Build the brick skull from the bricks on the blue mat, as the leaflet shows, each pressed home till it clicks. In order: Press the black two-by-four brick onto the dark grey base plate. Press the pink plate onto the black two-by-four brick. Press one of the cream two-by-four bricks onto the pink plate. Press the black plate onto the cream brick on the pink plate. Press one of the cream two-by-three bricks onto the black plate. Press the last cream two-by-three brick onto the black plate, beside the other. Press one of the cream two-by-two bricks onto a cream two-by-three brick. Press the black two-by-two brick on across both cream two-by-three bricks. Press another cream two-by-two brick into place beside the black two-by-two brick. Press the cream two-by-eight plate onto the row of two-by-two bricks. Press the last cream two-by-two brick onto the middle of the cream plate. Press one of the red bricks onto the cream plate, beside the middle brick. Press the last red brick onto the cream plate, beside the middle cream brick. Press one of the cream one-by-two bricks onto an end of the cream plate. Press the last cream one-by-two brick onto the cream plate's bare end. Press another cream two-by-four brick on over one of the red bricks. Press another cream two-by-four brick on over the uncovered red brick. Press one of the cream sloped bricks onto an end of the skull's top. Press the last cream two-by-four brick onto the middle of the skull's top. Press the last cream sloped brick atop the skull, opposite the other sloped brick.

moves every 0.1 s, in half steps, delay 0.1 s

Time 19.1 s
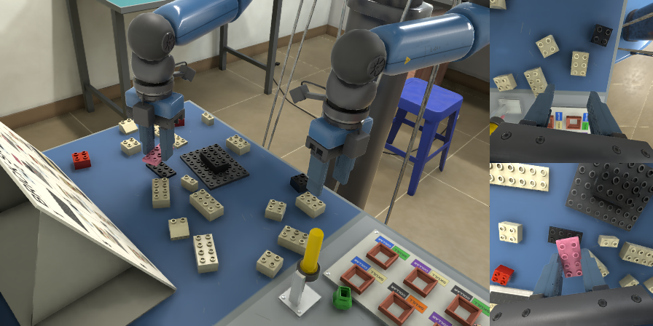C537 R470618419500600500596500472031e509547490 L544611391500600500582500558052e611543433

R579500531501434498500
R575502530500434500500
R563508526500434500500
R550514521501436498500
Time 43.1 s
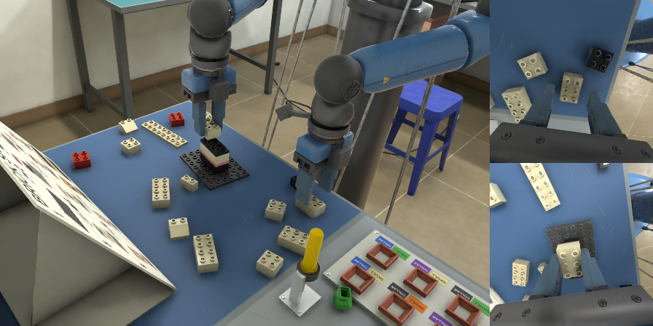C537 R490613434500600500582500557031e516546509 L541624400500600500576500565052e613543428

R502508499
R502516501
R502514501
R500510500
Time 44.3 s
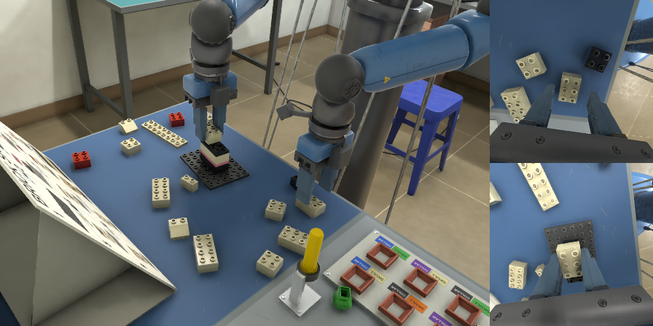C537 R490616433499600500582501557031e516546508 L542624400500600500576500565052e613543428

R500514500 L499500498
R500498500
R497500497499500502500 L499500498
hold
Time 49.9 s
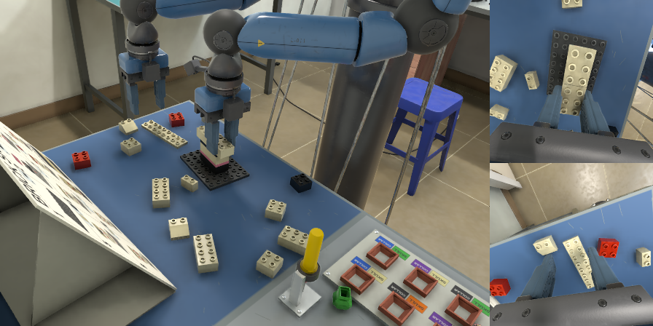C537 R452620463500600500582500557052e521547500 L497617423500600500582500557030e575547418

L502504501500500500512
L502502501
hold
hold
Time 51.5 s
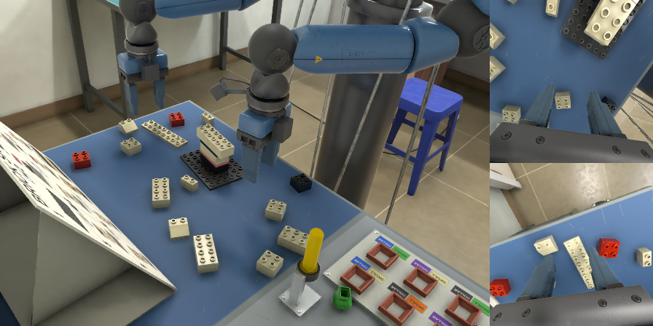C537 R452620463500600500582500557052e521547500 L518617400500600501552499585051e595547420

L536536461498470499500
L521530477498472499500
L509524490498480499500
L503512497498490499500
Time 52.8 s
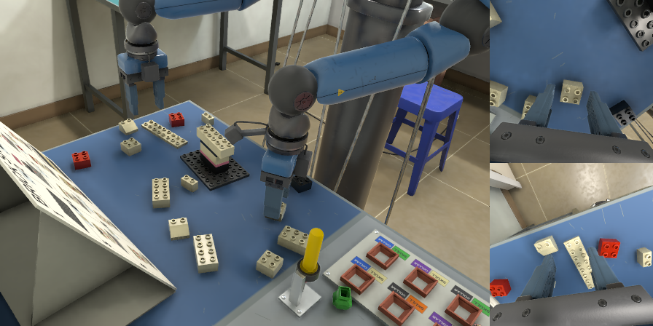C537 R452620463500600500582500557052e521547500 L524628395500600500533500594051e595547421

L500514500
L500508500
L500502500
hold
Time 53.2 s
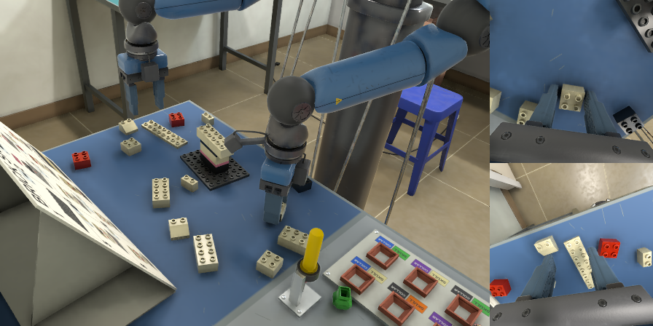C537 R452620463500600500582500557052e521547500 L524631395500600500533500594042e595547421

L500498500500500500460
L500500500500500500460
L500500500500500500460
L500500500500500500466
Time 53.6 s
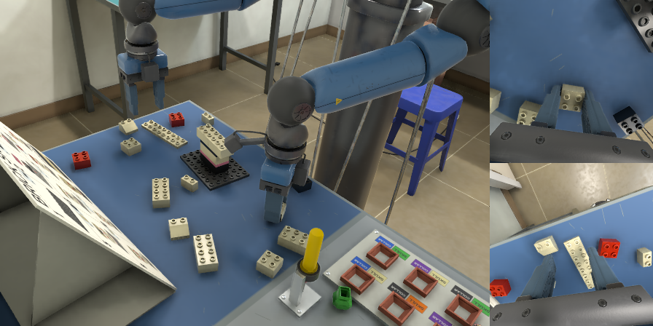C537 R452620463500600500582500557052e521547500 L524631395500600500533500594031e595547421

L500498500
L500488500
L500476500
L497464503
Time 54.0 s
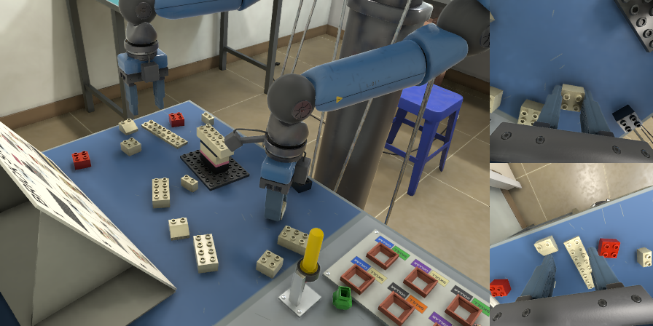C537 R452620463500600500582500557052e521547500 L524629394500600500533500594031e596547421

L493454509
L481450524500508500500
L466450538500516500500
L456454546500524500500
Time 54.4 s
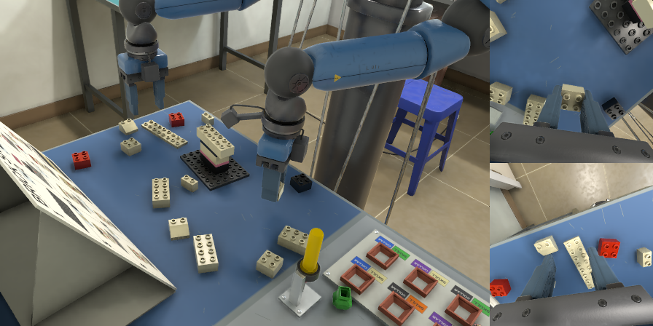C537 R452620463500600500582500557052e521547500 L520618399500600499538501592031e596547420

L453460549500530500500
L452464551500532500500
L452466553502532501500
L449470554502532501500
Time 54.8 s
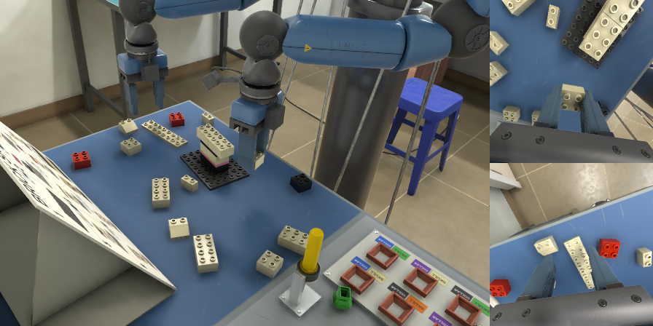C537 R452620463500600500582500557052e521547500 L509610410500600499559501581031e589547418

L449474554500532500500
L457484548501532498500
L464496538502530499500
L477506522502526501500
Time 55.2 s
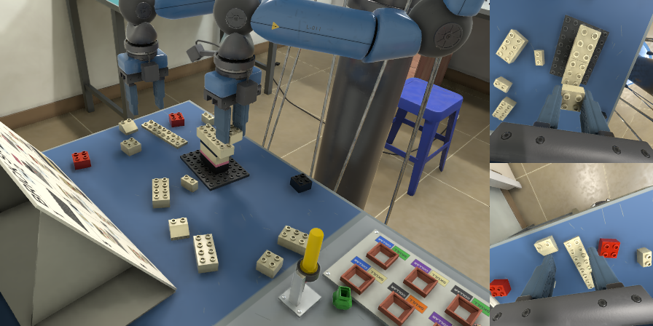C537 R452620463500600500582500557052e521547500 L499607421500600500577500564031e579547418

L491512510499520502500
L499510504500512500500
hold
hold
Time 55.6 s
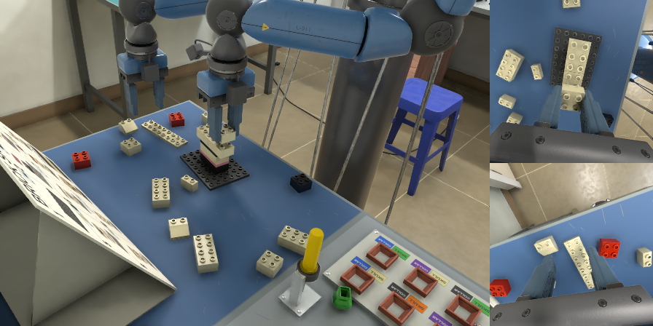C537 R452620463500600500582500557052e521547500 L498608422500600500583500556031e577547418

hold
L498508499500498500500
L499516498
L501514498
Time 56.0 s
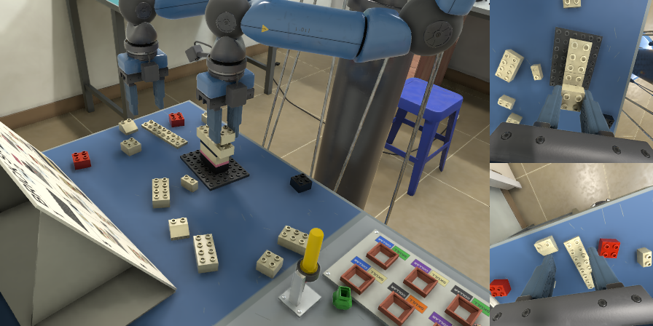C537 R452620463500600500582500557052e521547500 L498611422500600500582500557031e577547418

L500510500
L500510500
L500512500
L500518500
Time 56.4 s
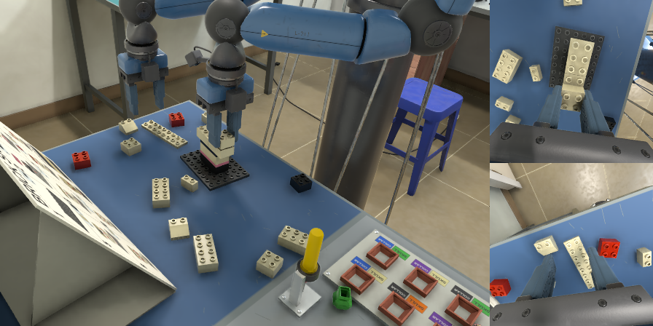C537 R452620463500600500582500557052e521547500 L498612422500600500582500557031e577547418

L500522500
hold
hold
hold
L500512500500500500510
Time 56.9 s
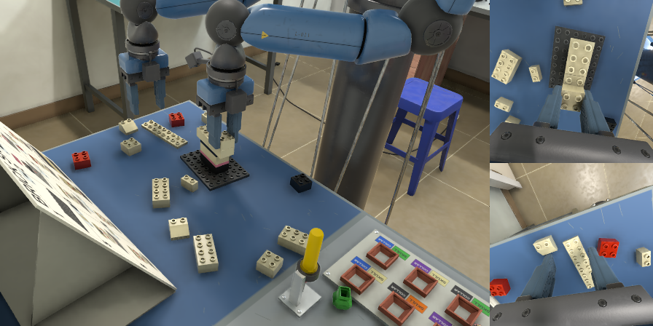C537 R452620463500600500582500557052e521547500 L498612422500600500582500557031e577547418

L500504500500500500511
L500502500
hold
hold
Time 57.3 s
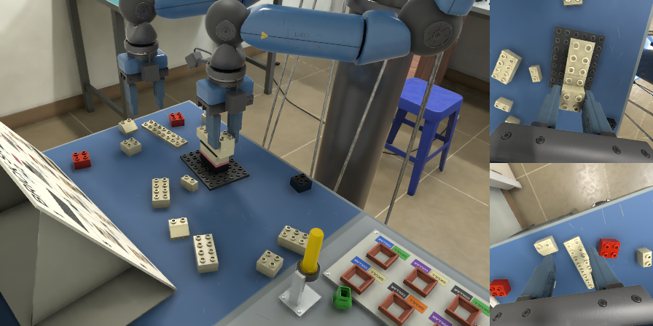C537 R452620463500600500582500557052e521547500 L498613422500600500582500557042e577547418

L502496501
L502484501
L504470499
L520464497
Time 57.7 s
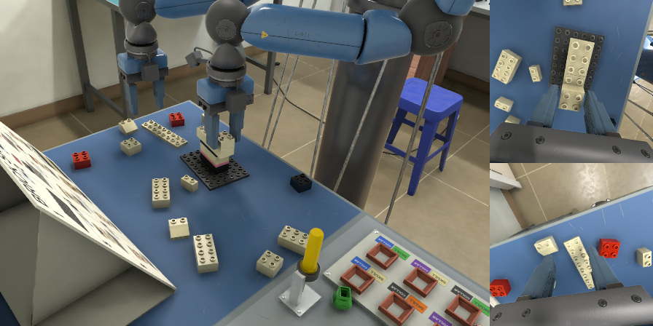C537 R452620463500600500582500557052e521547500 L498610422500600500582500557042e578547418

L540468493500502500510
L568486488500504500500
L590504484500506500500
L599518483500506500500
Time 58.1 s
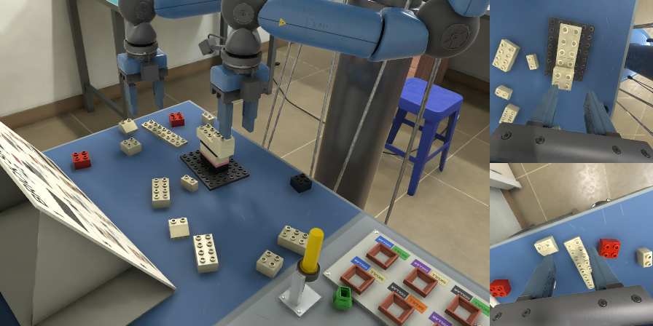C537 R452620463500600500582500557052e521547500 L509605420500600500583500555045e592547417

L599528483500504500500
L594540483500504500500
L585548485500506500500
L564554487500506500500
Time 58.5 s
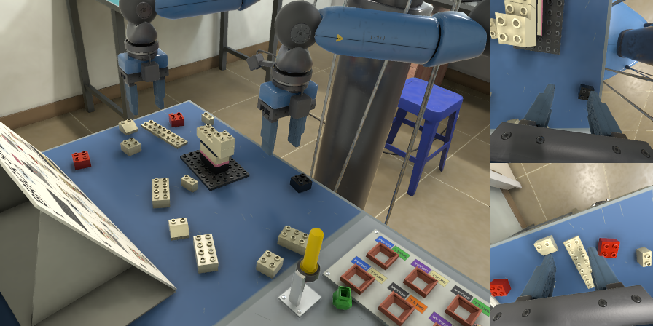C537 R452620463500600500582500557052e521547500 L530612416500600500585500552052e612544418

L542554491500504500500
L522544496500504500500
L508530500
L502514501
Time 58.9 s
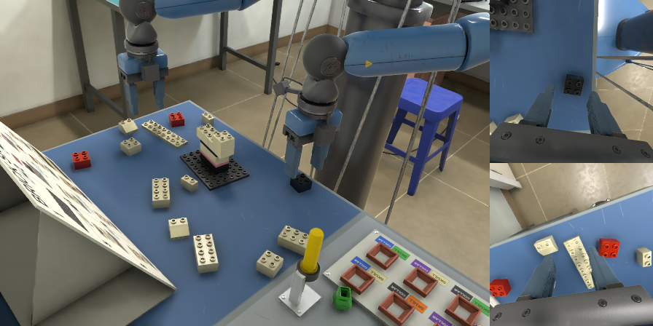C537 R452620463500600500582500557052e521547500 L538623415499600500587500549052e615543419

hold
hold
L499504504
L498510508501498498490
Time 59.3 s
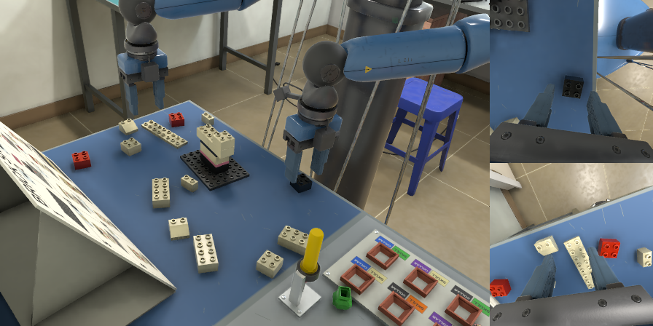C537 R452620463500600500582500557052e521547500 L538624415499600500587500549052e615543419

L496516505
L498520501500498500500
L500522500
L502522501
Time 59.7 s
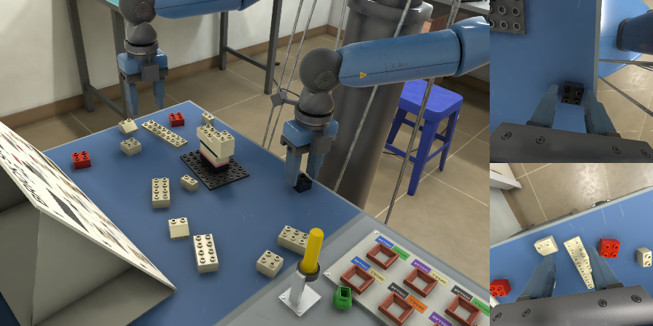C537 R452620463500600500582500557052e521547500 L538629416500600500587500550042e613543419

L500516500
L500510500
L500506500
hold
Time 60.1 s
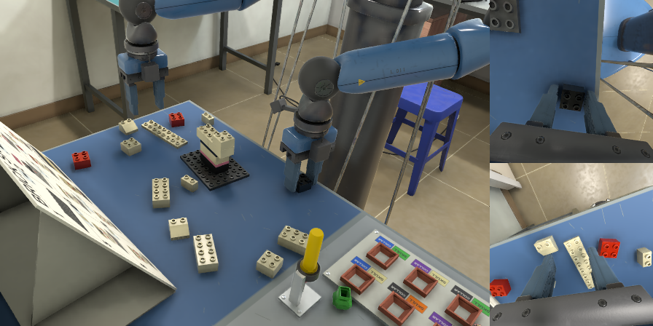C537 R452620463500600500582500557052e521547500 L538631416500600500587500550042e612544418

hold
L500498500500500500460
L500498500500500500460
L500500500500500500460
hold
L500500500500500500466
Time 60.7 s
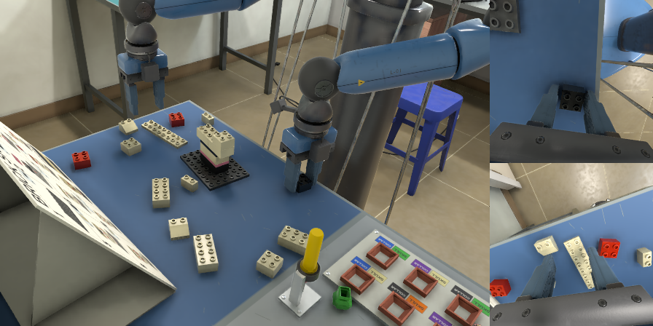C537 R452620463500600500582500557052e521547500 L538631416500600500587500550031e612544418

hold
L500496500
L500486500
L499472502
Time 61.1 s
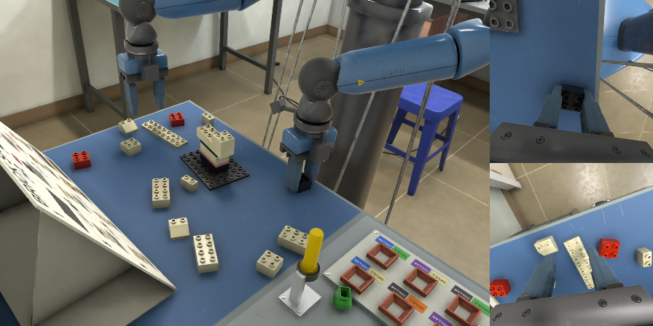C537 R452620463500600500582500557052e521547500 L538631416500600500587500550031e613544419

L493458509
L485450516
L466446532
L446448545500498500500
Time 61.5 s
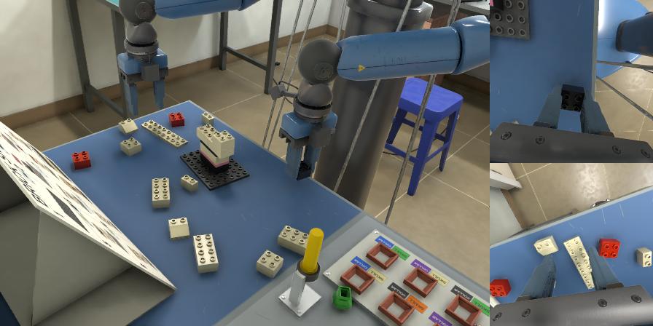C537 R452620463500600500582500557052e521547500 L535621418500600500586500550031e612544416

L432452547500496500500
L426454541500496500500
L420458533501496498500
L416460524501496498500
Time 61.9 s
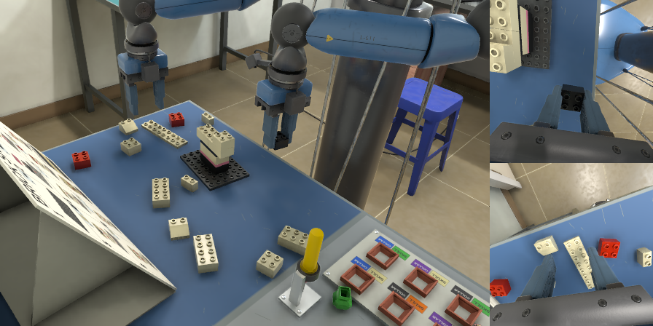C537 R452620463500600500582500557052e521547500 L520611428500600499585500552031e597547416

L411464514502496501500
L412468504
L423478494499496502500
L436490490
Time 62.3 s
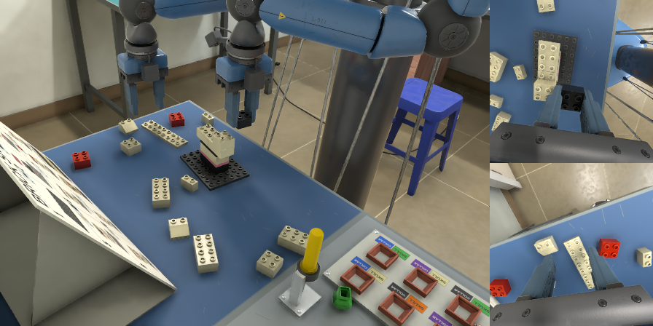C537 R452620463500600500582500557052e521547500 L501603430500600500584500554031e578547419

L459504492500496500500
L478512496
L494510498
hold
